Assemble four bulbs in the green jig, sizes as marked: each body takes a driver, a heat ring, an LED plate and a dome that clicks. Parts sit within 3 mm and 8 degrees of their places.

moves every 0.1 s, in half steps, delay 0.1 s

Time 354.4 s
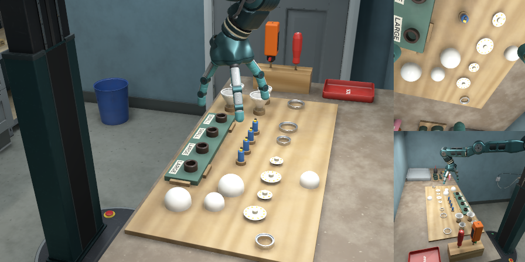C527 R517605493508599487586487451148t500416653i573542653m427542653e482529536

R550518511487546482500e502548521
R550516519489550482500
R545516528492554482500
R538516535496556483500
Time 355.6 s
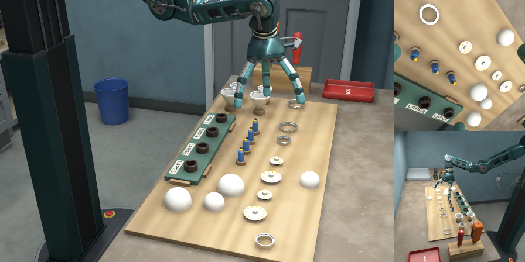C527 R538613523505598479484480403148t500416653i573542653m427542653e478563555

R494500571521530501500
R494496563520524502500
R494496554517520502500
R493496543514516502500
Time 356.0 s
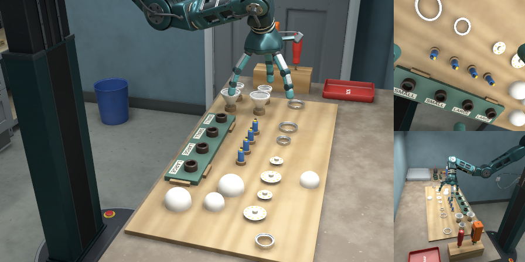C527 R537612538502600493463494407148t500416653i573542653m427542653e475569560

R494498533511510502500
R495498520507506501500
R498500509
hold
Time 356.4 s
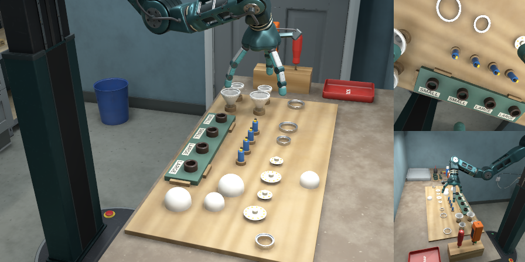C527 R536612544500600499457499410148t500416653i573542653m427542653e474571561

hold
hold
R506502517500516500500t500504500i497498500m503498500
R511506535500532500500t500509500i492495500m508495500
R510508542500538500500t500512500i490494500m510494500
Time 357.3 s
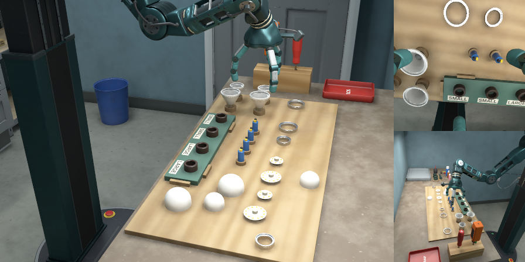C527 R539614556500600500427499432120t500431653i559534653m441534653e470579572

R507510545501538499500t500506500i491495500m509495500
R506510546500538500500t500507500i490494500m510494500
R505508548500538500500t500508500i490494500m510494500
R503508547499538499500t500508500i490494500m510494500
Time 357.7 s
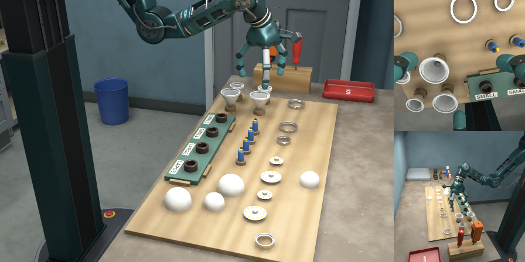C527 R540616564500600500412500452101t500437653i549528653m451528653e467582577

R503508544499536499500t500508500i496498500m504498500
R503508538500532500500t500508500i496497500m504497500
R503506530500526500500t500508500
R501504517500514500500t500500499
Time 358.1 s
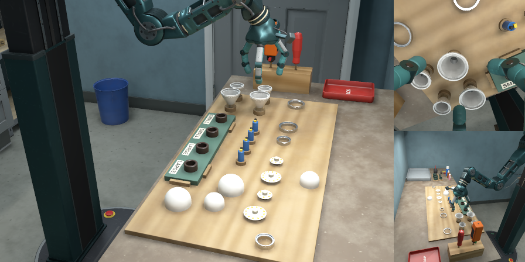C527 R541618574500600500402500480080t500449653i540523653m460523653e464585585

Rt500507499i488493498m512493498
Rt500502500i499500500m501500500
R500500500t500505500
hold
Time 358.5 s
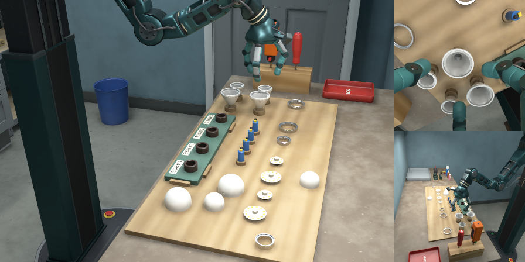C527 R541618576500600500401500484066t500454652i533519652m467519652e464585585

R499500504 B501500499
R496500507 B503500496
R492500509500498500500 B504500493
R491500510 B506500490
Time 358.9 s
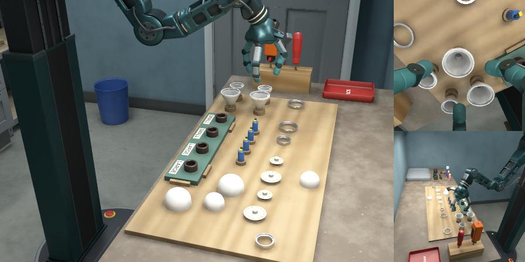C527 R541618576500600500401500484072t500455652i538522653m462522653e464586585

R488500516500498500500 B508500487
R485502522500496500500 B510500485
R484502529500494500500 B511500483
R483500533500494500500 B512500481
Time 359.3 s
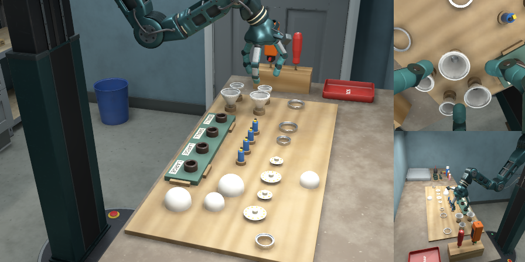C527 R540618573500600500401500485072t500455652i538522653m462522653e464588583

R482500538501494501500 B513500479
R480500542501494501500 B514500478
R479500546500492500500 B514500478
R481500550500492500500 B514500477
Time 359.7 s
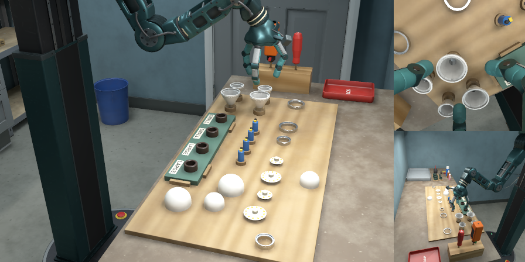C527 R540618572500600500401500487072t500455652i538522653m462522653e465589581

R481500550500492500500 B515500476
R481500550501492501500 B515500476
R481500550501490501500 B515500477
R482500552500490500500 B514500479
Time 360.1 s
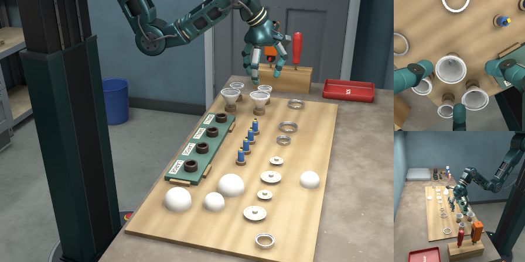C527 R540618571500600500401500488072t500455652i538522653m462522653e465591579

R484500550500492500500 B513500480
R483500547500492500500 B512500481
R486500544500492500500 B511500483
R489500539501492501500 B509500485
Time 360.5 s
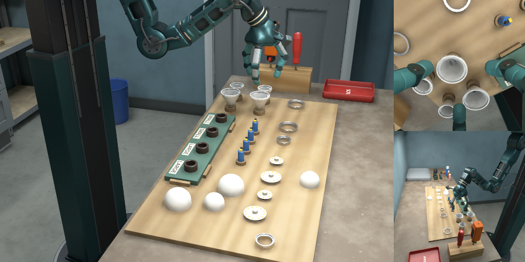C527 R541618572500600500401500487072t500455652i538522653m462522653e466593577

R490500534501494501500 B508500487
R493500531500494500500 B507500490
R495500526500494500500 B505500493
R498500520 B503500496
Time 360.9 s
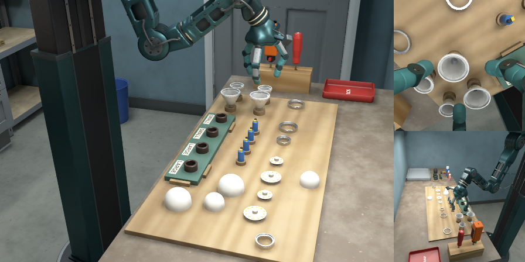C527 R541618573500600500401500486072t500455652i538522653m462522653e467594576

R499500516500498500500
R500498511500498500500
R500500508500498500500
hold
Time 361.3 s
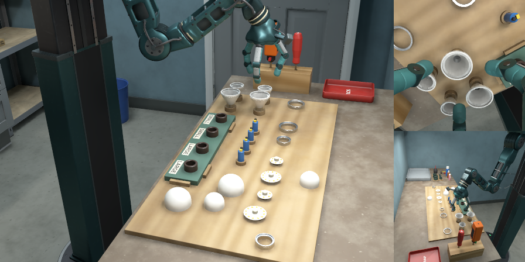C527 R541618575500600500401500484072t500455652i538522653m462522653e467594576

hold
R500502500
R499514504
R498530509
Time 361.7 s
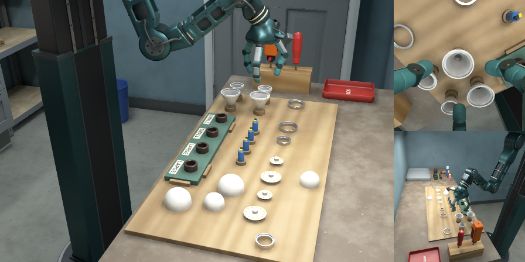C527 R541619576500600500401500484072t500455652i538522653m462522653e466594577

R498546509
R499556504
R499556501
R500548500
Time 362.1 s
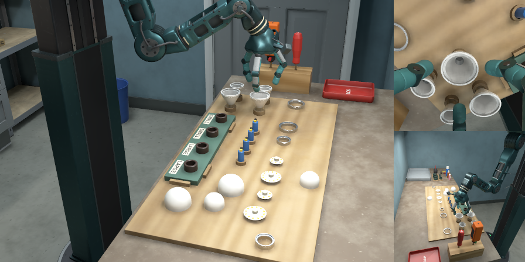C527 R541628577500600500401500484072t500455652i538522653m462522653e463595577

R500534500
R500522500
R500510500
R500504500
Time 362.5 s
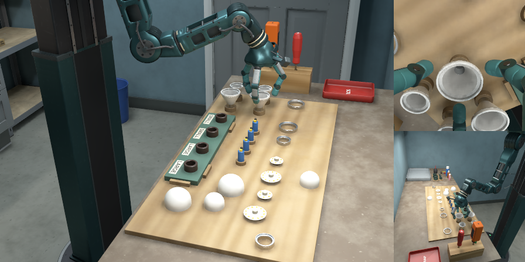C527 R541636577500600500401500484072t500455652i538522653m462522653e460595577

hold
hold
R500498500
R499496499t500502501i497498500m503498500
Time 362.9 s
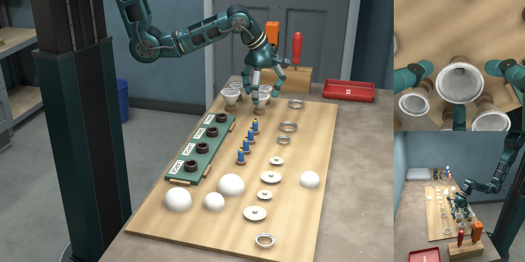C527 R541636577500600500401500484072t500455652i538522653m462522653e460595577

Rt500505501i495497500m505497500
R500500500t500505500
Rt500506500i495497500m505497500
Rt500504499i496498499m504498499
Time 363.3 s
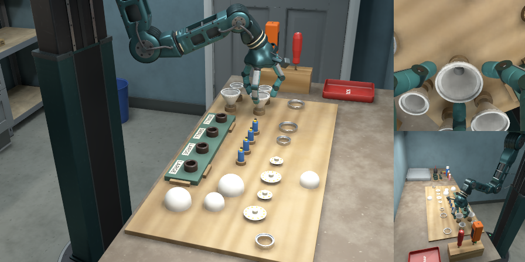C527 R541636577500600500401500484061t500461653i533519653m467519653e460595577

Rt500511497i487492496m513492496
Rt500503499i497498499m504498499
Rt500506499i492495498m508495498
Rt500510497i488493496m512493496
Ri487492496m513493496
Ri488493496m512493496
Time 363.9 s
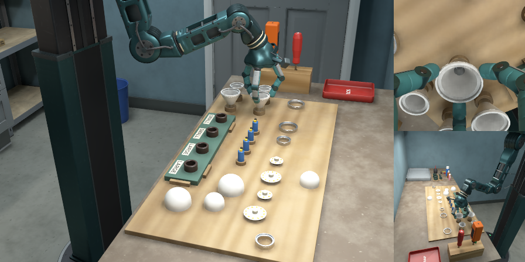C527 R541636577500600500401500484054t500464652i531518652m469518652e460595577

Rt500508498i489494497m510494497
R500498500
R500492500i490494497
R500474500t500507498
R500458497m509495497
R491454483500502500500
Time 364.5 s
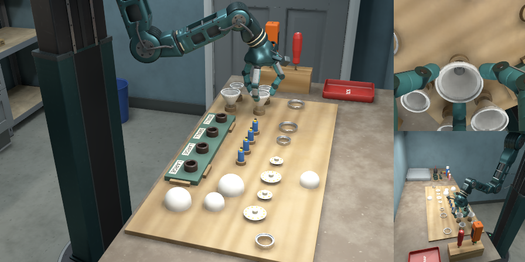C527 R541633577500600500401500484055t500464652i531518652m469518652e460595577

R477460466500504500500
R462468443500508500500
R452476423500512500500
R447482413499516501500t500508498m510494497
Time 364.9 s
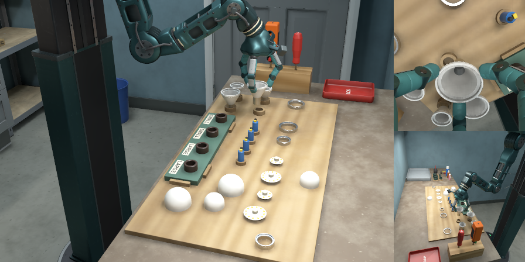C527 R537625570501600500401501487055t500464652i531518652m469518652e460595576

R446488414500518503500
R447490413500520503500
R447494413499520501500
R447496413499520501500
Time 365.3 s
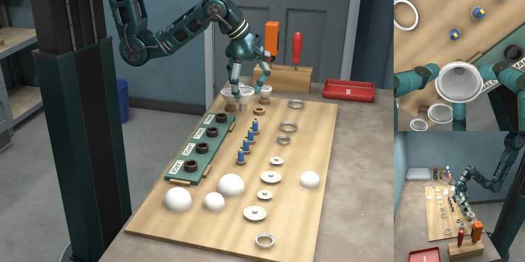C527 R524621549500600500400500502055t500464652i531518652m470518652e453596572

R446496414499522501500
R444498413499522501500
R446500412499522501500
R447500413500522500500
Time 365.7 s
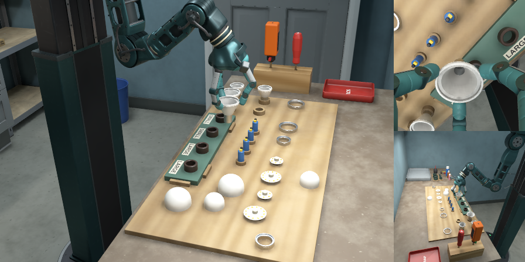C527 R512621530500600500402500518055t500464652i531518652m470518652e451596570

R447502413497522500500
R447504413497520500500
R448506414499518501500
R450506418499516501500
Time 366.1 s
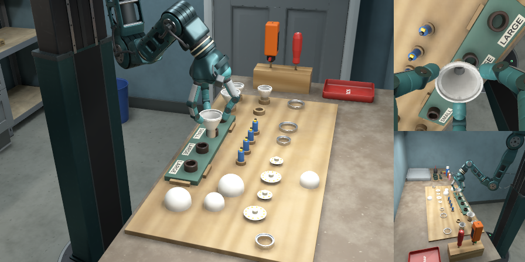C527 R502621513501600500405500532055t500464652i531518652m470518652e451596566

R455508428499514501500
R467512445499510501500
R477514463499508501500
R489508482
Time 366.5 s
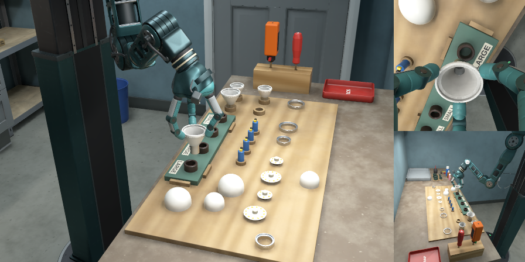C527 R492623498500600500409500541055t500464652i531518652m470518652e451595559

hold
hold
hold
R497510503
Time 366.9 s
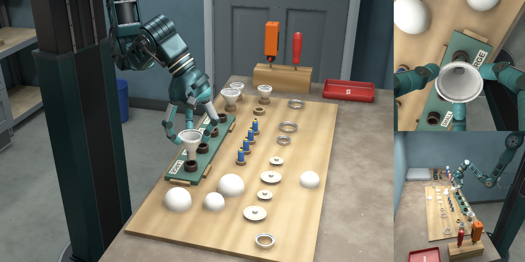C527 R491624495500600500410500543055t500464652i531518652m470518652e451594558

R496522502
R496526502
R499522501
R500522500
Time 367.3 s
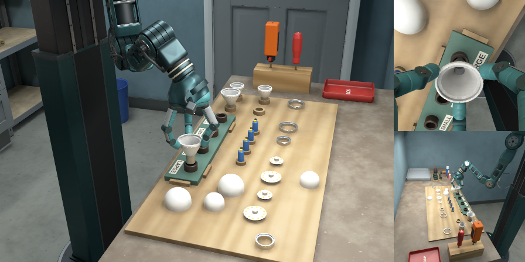C527 R490629496500600500410500543055t500464652i531518652m470518652e450595560

R500524500t500506499i493495498m507496498
R500516500t500502500i497498500m502499500
Rt500499500i501500500m499500500
Rt500499500i501501500m499501500
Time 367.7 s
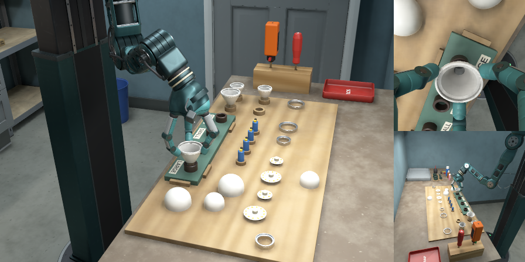C527 R490632496500600500410500543055t500464652i531518652m469518652e449595561

Rt500498500i502501500m498501500
Rt500498500i502501500m498501500
Rt500494500i505503500m495503500
Ri505503500m495503500
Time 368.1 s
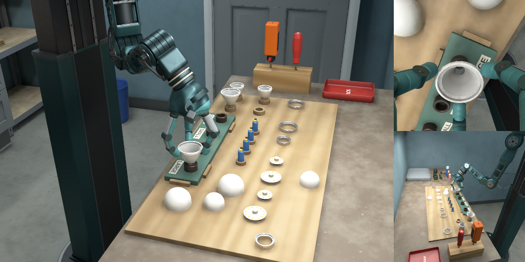C527 R490632496500600500410500543063t500460652i534520653m466520652e449595561

hold
hold
Rt500499500
Rm499501500
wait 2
R500482500
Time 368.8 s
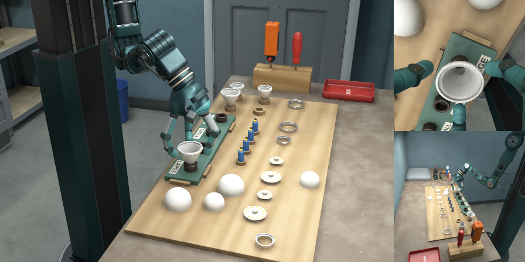C527 R490632496500600500410500543071t500456652i538522652m462522652e449595561

R502466504
R508464524500494500500
R516474547500488500500
R524482574500480500500
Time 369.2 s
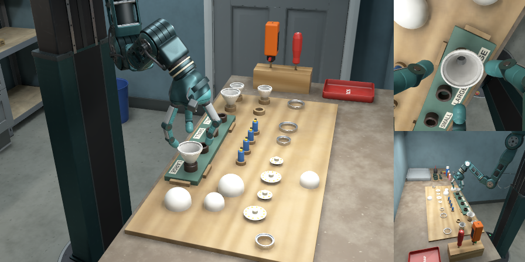C527 R491626499500600499408500540071t500456652i538522652m462522652e450595561

R531486591500474500500
R534492599501470499500
R534496599503468500500
R534498599503466500500
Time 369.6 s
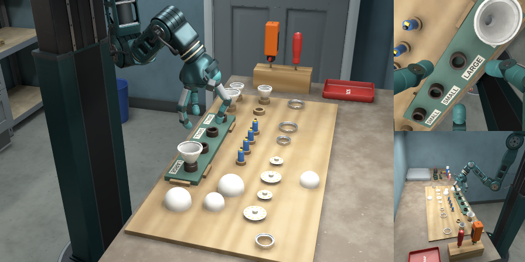C527 R498624519500600499402500522072t500456652i538522652m462522652e448597570

R534500596501466499500
R533502593500464500500
R531502591501464501500
R530502588503464500500
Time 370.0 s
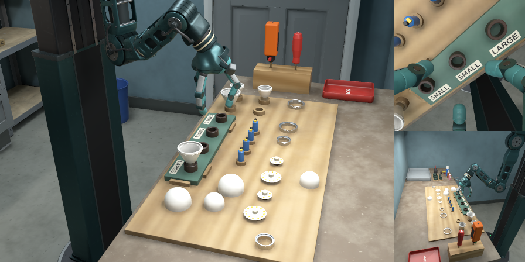C527 R505624542499600499400499492072t500456652i538522652m462522652e443597577

R530504588501464499500
R530506585501464499500
R529506584503464500500
R530508585503464500500
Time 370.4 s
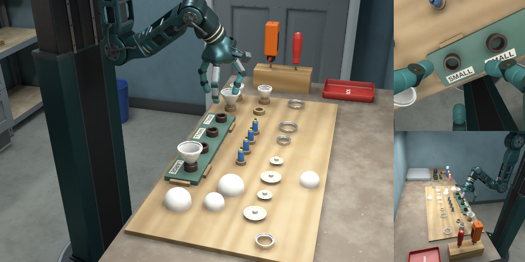C527 R511625558499600499405499469072t500456652i538522652m462522652e441597578

R532508586501464499500
R530510582501468499500
R527514577503470500500
R522516561503476500500
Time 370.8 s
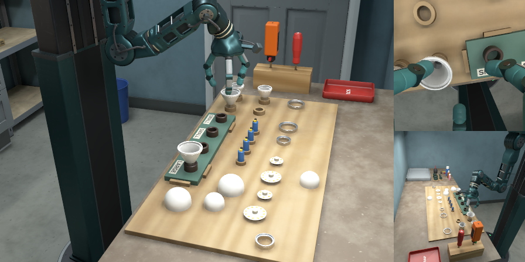C527 R517627577500600499416499446072t500456652i538522652m462522652e443597578

R516516542503484500500
R508510521
R502504507501498499500
R500500500
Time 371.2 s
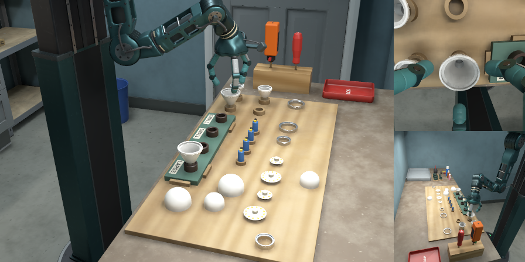C527 R520629585500600499422499437072t500456652i538522652m462522652e445597578

hold
hold
hold
R501500499
hold
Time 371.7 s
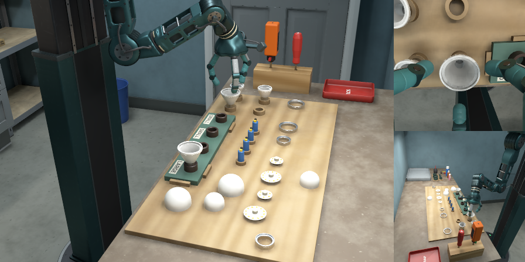C527 R520629585500600500422500437072t500456652i538522652m462522652e445597578

hold
hold
R499516499
R497530500
R497532500
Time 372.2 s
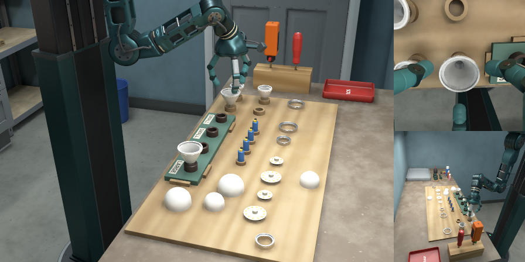C527 R520631584500600500422500437072t500456652i538522652m462522652e445597578

R500522500t500503500i498499500m502499500
R500512500t500505500i496497500m504498500
R500506500
Rt500505500i496497500m504498500
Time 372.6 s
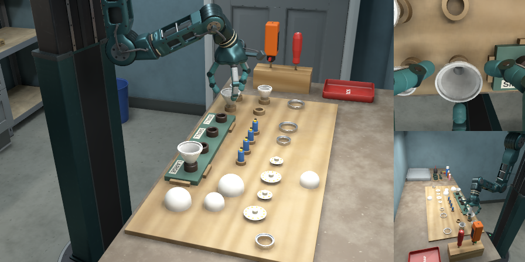C527 R520636584500600500422500437068t500458652i537521653m463521652e443597578

Rt500505500i496497500m504498500
Rt500501500i499500500m501499500
Rt500506499i492495498m508495498
Rt500511497i485491495m515492496
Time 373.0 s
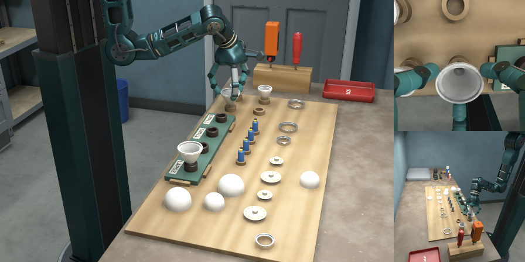C527 R520636584500600500422500437058t500463652i532519653m467519652e443597578

R500498500t500514496i482489494m518490494
R500492500t500512497i485491495m515491495
R500472500t500509497i487493496m513493496
R498454496500502500500t500508498i489494497m510494497
